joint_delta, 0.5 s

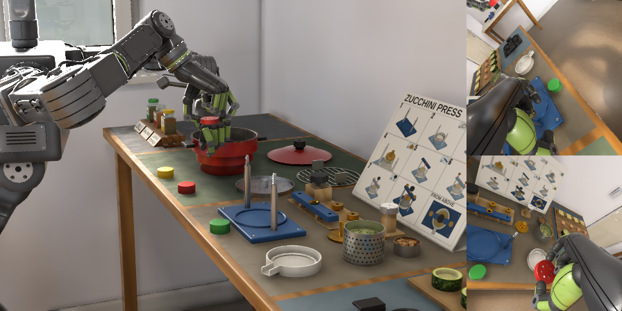R joints 113 69 -85 128 -103 92 -112, 420 -277 272, 1 0 -100, 98 -19 1, 20, tips 16 22 107, 17 70 107, 7 44 64, -10 42 57, -22 42 52. L joints 92 26 -91 100 98 -53 -11, 435 -40 142, 1 0 -100, -12 99 0, 30, tips 16 -16 107, 16 -78 107, 6 -43 74, -10 -40 66, -21 -39 60. Torso joints 434. Base. Camera 262 -1741 611, 13 95 -27, 99 -14 -1

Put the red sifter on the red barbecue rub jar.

R502498501499502502501485t500502499i501496499m500500501r500499500l500500500 L433272484274492528417500t500500500i500499500m500500500r500500499l500500500 B500500500
